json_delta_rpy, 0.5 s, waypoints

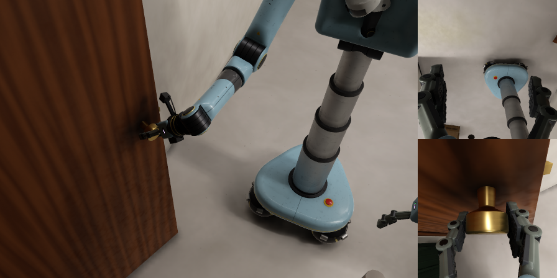R 526 -520 969, -1 -75 -66, -88 31 -35, 52. L 614 241 1105, 0 0 -100, 0 -100 0, 104. Camera 1131 -18 1934, -55 -26 -79, -43 90 0

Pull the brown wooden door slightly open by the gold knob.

{"right": {"position": {"x": -1.2, "y": 1.0, "z": -0.5}, "rotation": {"roll": 0.2, "pitch": 0.6, "yaw": 0.5}, "grip": 0.71}, "left": {"position": {"x": 0.2, "y": 0.2, "z": 0.5}}}
